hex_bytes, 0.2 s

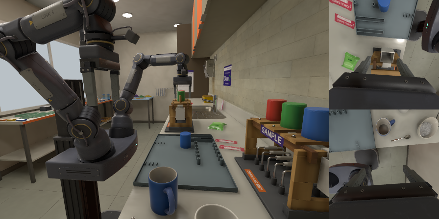R -157 37 408, 0 100 0, -13 0 -99, 110. L 109 94 962, -1 100 0, -99 -1 13, 76. Base. Camera 341, -1 18 98, 100 3 0

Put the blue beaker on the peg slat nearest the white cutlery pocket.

800800800800800800000A0E7CC9288008008004F9800800800
